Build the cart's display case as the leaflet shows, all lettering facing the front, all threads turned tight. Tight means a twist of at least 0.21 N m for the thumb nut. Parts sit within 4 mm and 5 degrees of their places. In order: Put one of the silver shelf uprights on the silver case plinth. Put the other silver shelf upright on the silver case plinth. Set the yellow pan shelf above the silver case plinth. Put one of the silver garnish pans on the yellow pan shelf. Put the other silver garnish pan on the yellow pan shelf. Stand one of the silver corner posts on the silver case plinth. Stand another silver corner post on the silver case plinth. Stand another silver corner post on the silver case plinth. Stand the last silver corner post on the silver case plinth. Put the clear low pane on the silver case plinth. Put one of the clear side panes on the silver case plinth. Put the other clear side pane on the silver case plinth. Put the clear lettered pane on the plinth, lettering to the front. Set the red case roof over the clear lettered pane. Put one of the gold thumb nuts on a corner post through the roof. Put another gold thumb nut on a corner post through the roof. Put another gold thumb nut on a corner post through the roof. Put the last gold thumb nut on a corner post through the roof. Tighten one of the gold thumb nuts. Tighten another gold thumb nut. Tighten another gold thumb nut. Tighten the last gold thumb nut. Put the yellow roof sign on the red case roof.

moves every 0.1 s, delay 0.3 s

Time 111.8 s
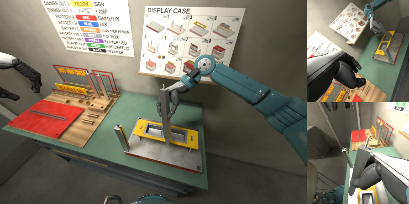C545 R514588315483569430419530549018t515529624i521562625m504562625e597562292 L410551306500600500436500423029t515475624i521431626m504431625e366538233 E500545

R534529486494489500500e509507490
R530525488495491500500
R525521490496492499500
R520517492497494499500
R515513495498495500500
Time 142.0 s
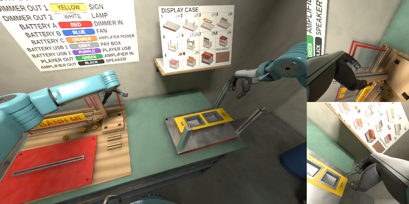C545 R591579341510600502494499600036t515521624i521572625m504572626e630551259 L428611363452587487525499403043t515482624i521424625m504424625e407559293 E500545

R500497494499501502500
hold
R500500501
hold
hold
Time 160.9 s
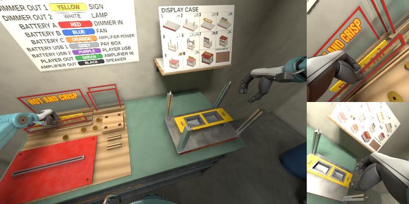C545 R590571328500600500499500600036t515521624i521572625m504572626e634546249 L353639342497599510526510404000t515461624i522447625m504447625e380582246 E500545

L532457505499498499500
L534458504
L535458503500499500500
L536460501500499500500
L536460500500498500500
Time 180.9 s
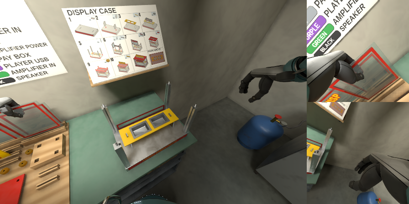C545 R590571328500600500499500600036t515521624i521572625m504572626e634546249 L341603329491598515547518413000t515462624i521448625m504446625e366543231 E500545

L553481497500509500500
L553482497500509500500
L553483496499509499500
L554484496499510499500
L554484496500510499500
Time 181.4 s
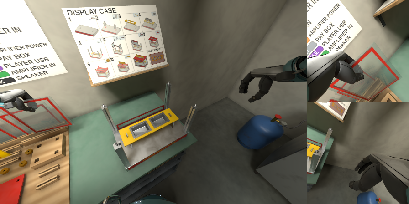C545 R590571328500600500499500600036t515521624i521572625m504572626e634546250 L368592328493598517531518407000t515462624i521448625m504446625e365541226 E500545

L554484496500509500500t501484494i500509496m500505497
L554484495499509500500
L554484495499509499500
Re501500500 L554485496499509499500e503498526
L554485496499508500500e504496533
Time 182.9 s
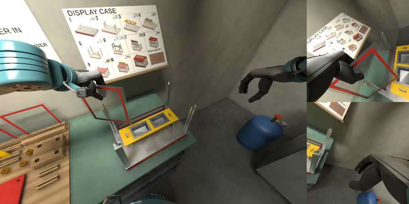C545 R590571328500600500499500600036t515521624i521572625m504572626e634547250 L455568323502599516487516402000t515462624i522448625m504447624e379536270 E500545

L553484508502511500500
L551484514501513500500e537489522
Re501497499 L548483520501515500500e535489518
L546482525501516500500
L544482529501516499500
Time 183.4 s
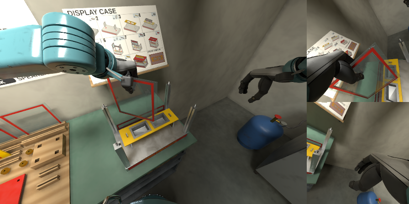C545 R590571328500600500499500600036t515521624i521572625m504572626e634547250 L484560324505599515471516406000t515462624i522448625m504447624e399529289 E500545

L543483532501517499500
L542484534501519499500
L540485535501519499500
L539486534500519499500
L536488532500518499500
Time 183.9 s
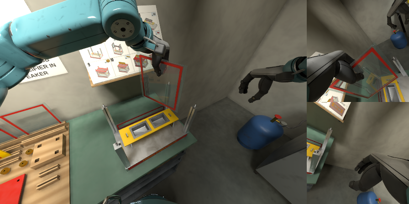C545 R590571328500600500499500600036t515521624i521572625m504572626e634546249 L509551339509599514444516419000t515462624i522448625m504447624e419526298 E500545

L532491528499516499500
L527495522499513498500e542496498
L522498517498511497500e537495495
L516498512498508497500e531495494
L510499507499505498500e521496495
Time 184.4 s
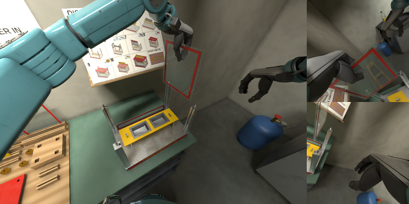C545 R590571328500600500499500600036t515521624i521572625m504572626e634546249 L528545355513599508421515441000t515462624i522448625m504447624e443526301 E500545

L505500504500503499500
hold
hold
hold
L500499500
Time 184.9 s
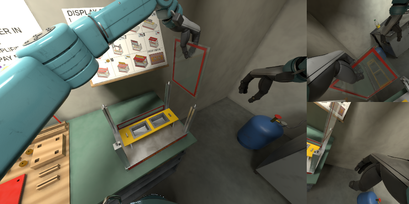C545 R590571328500600500499500600036t515521624i521572625m504572626e634546249 L535545359517598503415517450000t515462624i522448625m504447624e458524299 E500545

hold
L500499500
hold
hold
hold
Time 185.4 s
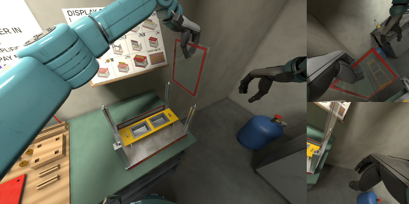C545 R590571328500600500499500600036t515521624i521572625m504572626e634546249 L535545360517598504415517450000t515462624i522448625m504447624e458524299 E500545

hold
L501500499
hold
hold
hold
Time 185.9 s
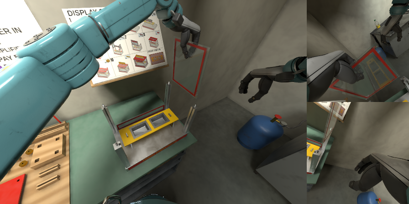C545 R590571328500600500499500600036t515521624i521572625m504572626e634546249 L535545360517598504415517450000t515462624i522448625m504447624e458524299 E500545

L499500499
L498501499500499500500
L498503498500498500500e490497501
L498504498500498500500e490496501
L497506498500498500500e490498502
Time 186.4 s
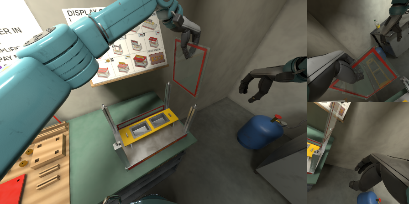C545 R590571328500600500499500600036t515521624i521572625m504572626e634546249 L535546359517598504415517450000t515462624i522448625m504447624e457524299 E500545

L497509498e489501502
L497511498500499500500e489502502
L498511498e492502502
L499507498e495500501
hold
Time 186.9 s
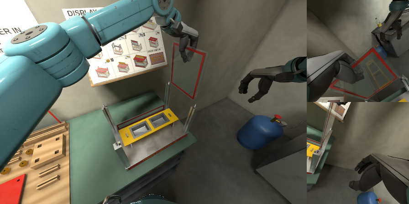C545 R590571328500600500499500600036t515521624i521572625m504572626e634546249 L534549358517598504417517447000t515462624i522448625m504447624e452524300 E500545

hold
hold
hold
hold
L501500500
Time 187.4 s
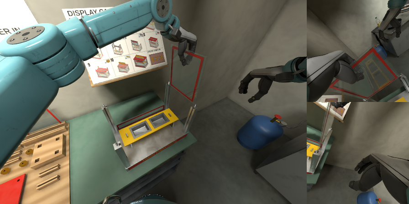C545 R590571328500600500499500600036t515521624i521572625m504572626e634546249 L533552358517598504417517447000t515462624i522448625m504447624e450524300 E500545

hold
L501500500
L500502499
L500505500
L498506502
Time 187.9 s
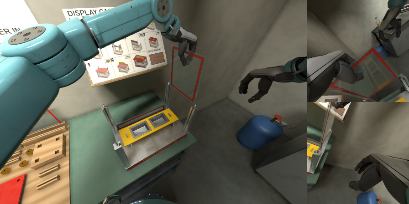C545 R590571328500600500499500600036t515521624i521572625m504572626e634546249 L534552358517598504417517447000t515462624i522448625m504447624e450524300 E500545

L497505504t502483493i498509497m501504498
hold
hold
hold
hold
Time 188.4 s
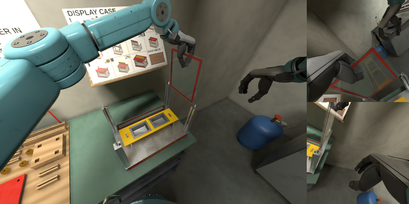C545 R590571328500600500499500600036t515521624i521572625m504572626e634546249 L533555359517598504417517447000t515461624i521448625m504447624e449526301 E500545

hold
L500500500
hold
L500503499
L500505499
L500506500
L500505500
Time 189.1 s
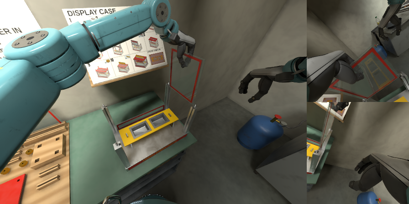C545 R590571328500600500499500600036t515521624i521572625m504572626e634546249 L533555359517598504417517447000t515461624i520448626m504446624e450526301 E500545

hold
hold
hold
hold
hold
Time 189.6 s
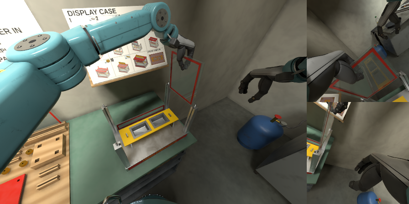C545 R590571328500600500499500600036t515521624i521572625m504572626e634546249 L533558358517598504417517447000t515461624i520448626m504446624e449527301 E500545

L501513500500500501500
L501527499
L502535498501500501500
L502535499501500501500
L502535499e500513502
L502535499500500502500
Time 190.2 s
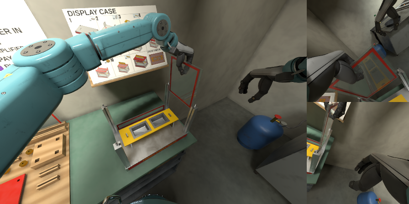C545 R590571328500600500499500600036t515521624i521572625m504572626e634546249 L533565358516599504417516447000t515461624i520448626m504446624e448530302 E500545

L502535499501500502500
L502535499
L502535499501500501500
L501535499
L501535499501500502500
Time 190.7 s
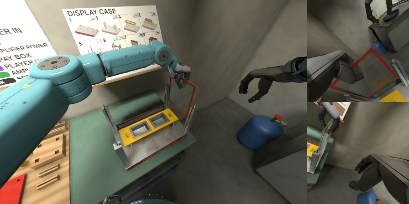C545 R590571328500600500499500600036t515521624i521572625m504572626e634546249 L535584358514599506416515447000t515461624i520448626m504446624e448538303 E500545

L502535499
L502532499
L502528499500500501500t501488496i500507497m500503499
L501516499t500496499i500502499m500501500
Lt500501500i500499500m500499500
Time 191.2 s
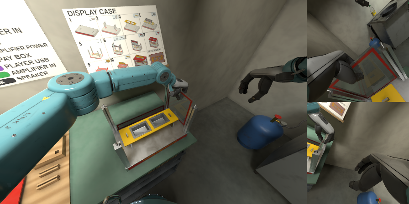C545 R590571328500600500499500600036t515521624i521572625m504572626e634546249 L536603357512599506416513447000t515461624i520448626m504446624e450549302 E500545

Lt500501500i500499500m500499500
L500500500t500501500i500498500m500498500
Lt500502500i500497500m500497500
Lt500505500i499493500m500494500
Li500493500
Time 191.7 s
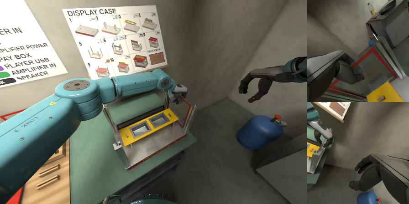C545 R590571328500600500499500600036t515521624i521572625m504572626e634546249 L536609357511599507416513447003t514464624i520446626m504445625e452553301 E500545

Lt501503500
Li501498500m500499501
L500498500
L498485499
L496470498
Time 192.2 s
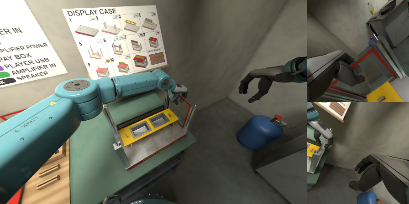C545 R590571328500600500499500600036t515521624i521572625m504572626e634546249 L536609357511599506416512447014t515468624i520439625m504439625e452553301 E500545

L495461498
L494459497500499500500t500502500i500498500m500497500
L487462498499495500500
L477467499498490501500m500498500
L465473501497486501500
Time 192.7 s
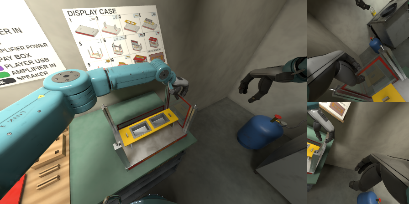C545 R590571328500600500499500600036t515521624i521572625m504572626e634546249 L534596356511599507416513447014t515468624i521439626m504439626e449547302 E500545

L456478501497484501500
L452482501497484501500e461481495
L451485500498484501500e460483492
L450487500498484501500e461486490
L449488499498484501500e463487488
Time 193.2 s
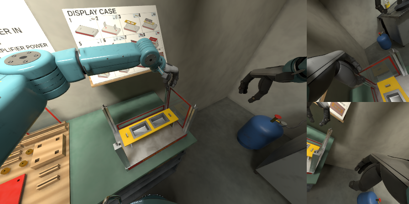C545 R590571328500600500499500600036t515521624i521572625m504572626e634546249 L518581356508600505430510429018t515470624i521437626m504437625e434536302 E500545

L449489499498484501500e464489486
L449490498499484500500e464491484
L449491498499485501500e466493483
L451490497499485501500e469493482
L458492497500487501500
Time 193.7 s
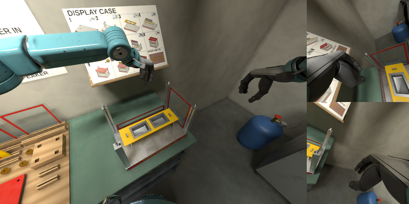C545 R590571328500600500499500600036t515521624i521572625m504572626e634546250 L490574355506600505454507411018t515470624i521437626m504437625e414528296 E500545

L467494498500490501500
L482496499500494500500
L494499500
hold
hold
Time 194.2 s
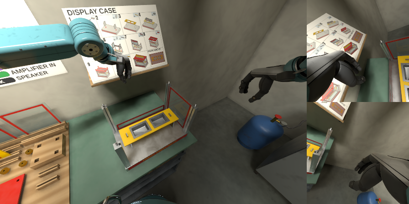C545 R590571328500600500499500600036t515521624i521572625m504572626e634546249 L468569353504600506476507403018t515470624i521437626m504437625e399525288 E500545

hold
hold
B498503500
B494510500
B489519500
L497500498500500500500 B483529500
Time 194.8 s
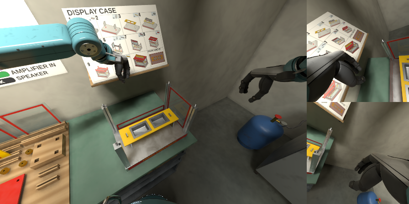C545 R590571328500600500499500600036t515521624i521572625m504572626e634546250 L468569353504600506476507403018t515470624i521437626m504437625e398525287 E500545

B478539500
B474546499
B471550499
B469553500
B468554500
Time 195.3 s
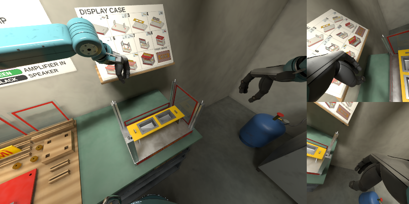C545 R590571328500600500499500600036t515521624i521572625m504572626e633546249 L468570353504600505476506403018t515470624i521437626m504437625e397525287 E500545

B469554499
B471551499
B473546500
B477539500
B482532500
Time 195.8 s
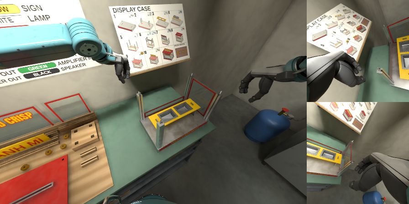C545 R590571328500600500499500600036t515521624i521572625m504572626e634546250 L468569353504600506476506403018t515470624i521437626m504437625e398525287 E500545

B487523500
B493513500
hold
hold
hold
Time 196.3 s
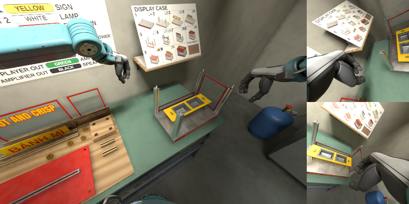C545 R590570328500600500499500600036t515521624i521572625m504572626e635546250 L468569353504600506476507403018t515470624i521437626m504437625e398525287 E500545

hold
hold
hold
hold
L486506506499496500500
